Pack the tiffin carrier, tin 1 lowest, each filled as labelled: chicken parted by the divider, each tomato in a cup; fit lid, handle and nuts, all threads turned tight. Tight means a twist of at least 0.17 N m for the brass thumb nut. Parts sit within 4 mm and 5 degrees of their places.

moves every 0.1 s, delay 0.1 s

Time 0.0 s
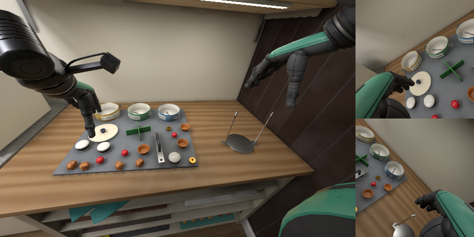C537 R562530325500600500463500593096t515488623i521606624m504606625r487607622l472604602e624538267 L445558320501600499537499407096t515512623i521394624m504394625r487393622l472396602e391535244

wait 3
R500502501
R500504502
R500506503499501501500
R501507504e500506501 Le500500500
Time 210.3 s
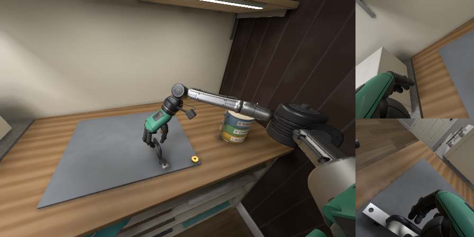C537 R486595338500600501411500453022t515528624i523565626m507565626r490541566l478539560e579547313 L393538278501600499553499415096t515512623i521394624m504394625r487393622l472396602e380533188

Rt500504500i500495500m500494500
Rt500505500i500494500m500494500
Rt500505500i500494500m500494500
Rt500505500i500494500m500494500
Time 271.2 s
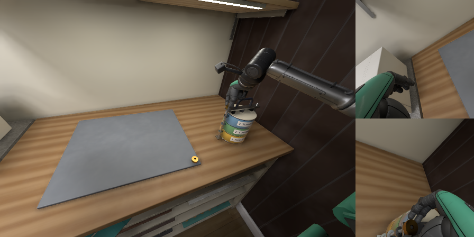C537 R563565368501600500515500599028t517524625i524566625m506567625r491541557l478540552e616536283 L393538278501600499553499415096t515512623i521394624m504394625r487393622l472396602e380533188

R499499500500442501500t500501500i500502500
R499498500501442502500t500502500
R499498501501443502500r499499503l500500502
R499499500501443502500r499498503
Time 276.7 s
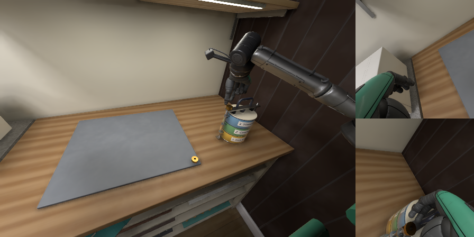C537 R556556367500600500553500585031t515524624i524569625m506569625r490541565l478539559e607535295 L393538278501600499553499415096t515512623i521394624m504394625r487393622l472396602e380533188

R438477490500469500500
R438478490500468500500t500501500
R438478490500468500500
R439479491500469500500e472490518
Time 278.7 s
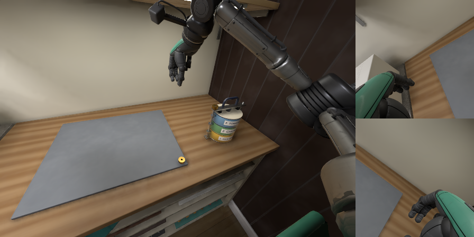C537 R504537359500600500464500593030t515525624i524569625m506569625r490541566l478539560e581529312 L393539278501600499553499415096t515512623i521394624m504394625r487393622l472396602e379533186

B487445460
B487444459
B487446461
B488450463
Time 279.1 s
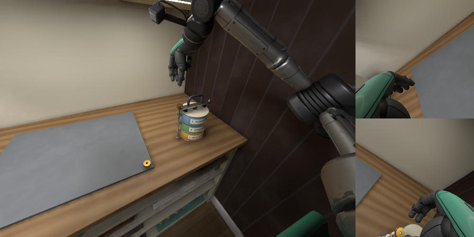C537 R504537359499600500464500593030t515525624i524569625m506569625r490541566l478539560e583529311 L392538278501600499553499415096t515512623i521394624m504394625r487393622l472396602e379533188

B489456467
B491464474
B494474481
B497486490
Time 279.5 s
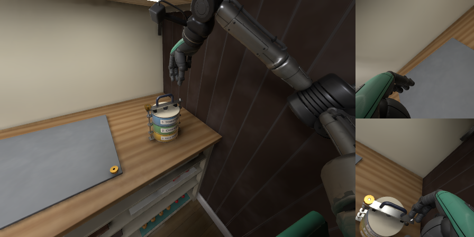C537 R504537359499600500464500593030t515525624i524569625m506569625r490541566l478539560e580529311 L392538278500600499553499415096t515512623i521394624m504394625r488393622l472396602e377533187

hold
hold
hold
hold
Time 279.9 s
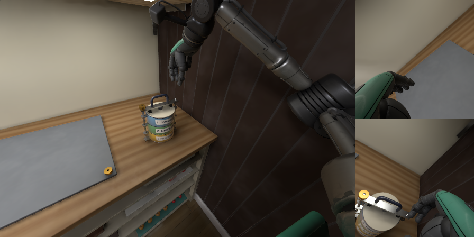C537 R504537359499600500464500593030t515525624i524569625m506569625r490541566l478539560e584529311 L393538278501600499553499415096t515512623i521394624m504394625r487393622l472396602e381533188

hold
R496506496500499500500t500496500i500503500m501503500
R487514490
R476524482500497500500i500503500m500503500
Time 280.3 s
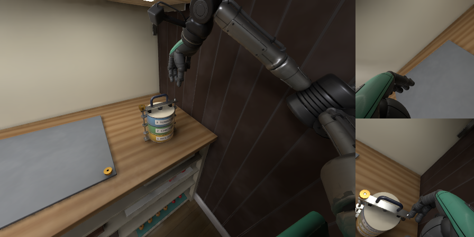C537 R502538358499600500464500593033t515523624i524571625m506571625r490541566l478539560e583530311 L392538278501600499553499415096t515512623i521394624m504394625r487393622l472396602e379533188

R470531478500497500500
R465539474500496500500
R462543471500496500500
R460544469500495500500e480514507
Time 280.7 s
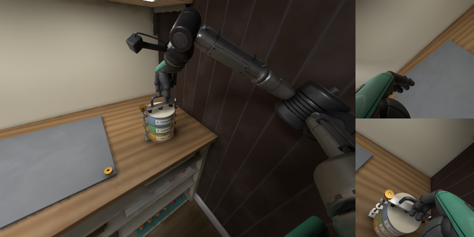C537 R488554348499600500459500591037t515521624i524573625m506573625r490541566l478539560e578536314 L392538278501600499553499415096t515512623i521394624m504394625r487393622l472396602e380533188

R458544468500495500500e476513507
R459544468500495500500e473514507
R459545469500496501500e470517506
R460545469500496501500
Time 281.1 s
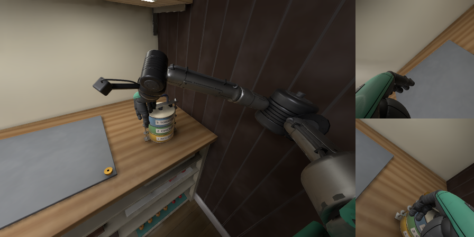C537 R474569337500600500454500589037t515521624i524573625m506573625r490541566l478539560e570539316 L392538278501600499553499415096t515512623i521394624m504394625r487393622l472396602e380532188

R459544470500495501500
R460544469500495500500
R460543470500495500500
R464539472500496500500e465516496
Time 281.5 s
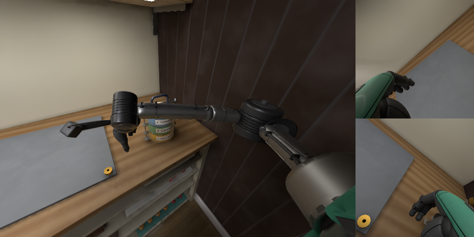C537 R457587325500600500449500586037t515521624i524573625m506573625r490541566l478539560e556547317 L392538278501600499553499415096t515512623i521394624m504394625r487393622l472396602e380533188

R469534476500497500500e470513495
R477525482500498501500e478510496
R484517488500498501500
R492508494
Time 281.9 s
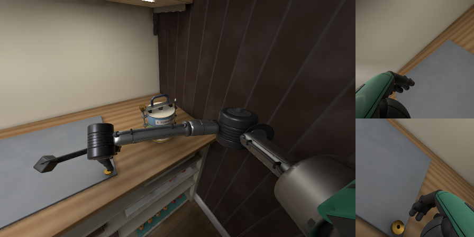C537 R445600316500600500445500584037t515521624i524573625m506573625r490541566l478539560e543554315 L392538278501600499553499415096t515512623i521394624m504394625r487393622l472396602e380533188

hold
R501500500
hold
hold
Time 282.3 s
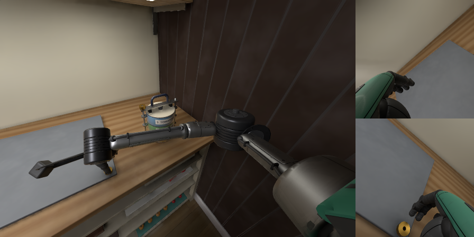C537 R444601315499600500445500583037t515521624i524573625m506573625r490541566l478539560e542554314 L393538278501600499553499415096t515512623i521394624m504394625r487393622l472396602e380533188

R498505500
R497511500
R498514499
R499513500
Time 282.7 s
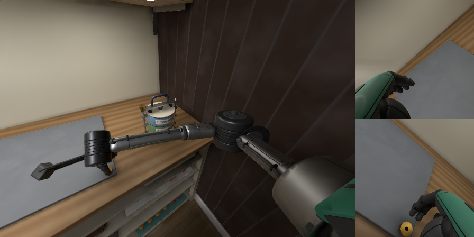C537 R444604315499600500445500583037t515521624i524573625m506573625r490541566l478539560e541555314 L393538278501600499553499415096t515512623i521394624m504394625r487393622l472396602e380533188

R500512500
R500509500
R500505500
hold
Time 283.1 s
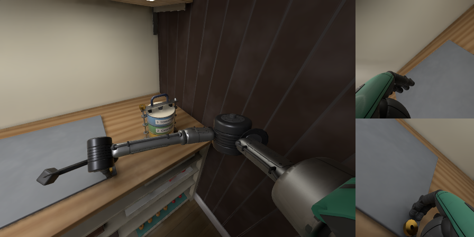C537 R443608315499600500445500583037t515521624i524573625m506573625r490541566l478539560e541558313 L392538278501600499553499415096t515512623i521394624m504394625r487393622l472396602e380533188

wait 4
R500499499
hold
hold
R500499500
hold
hold
Rt500505500i500495500m500495500
hold
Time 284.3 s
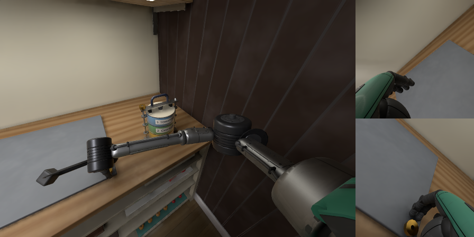C537 R443608315499600500445499583037t515521624i524573625m506573625r490541566l478539560e541558313 L392538278501600499553499415096t515512623i521394624m504394625r487393622l472396602e380533188

Rt500505500i500495500m500495500
Rt500504500i500495500m500495500
Ri500495500m500495500
Rt500503500i500495500m500495500
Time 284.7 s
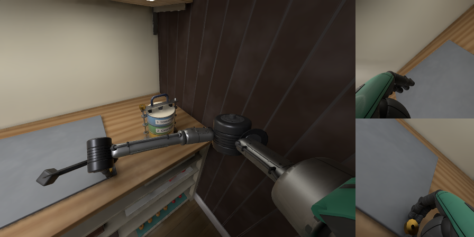C537 R443608315499600500445499583025t515526624i524566625m506566625r490541566l478539560e541558313 L392538278501600499553499415096t515512623i521394624m504394625r487393622l472396602e380533188

Rt500499500i500495500m500497500
Rt500504499i499498499m500498499l501500499
Rt501511498i499497499m500496498r500500498l501500497
Rt501516496i499496498m500495497r500500497
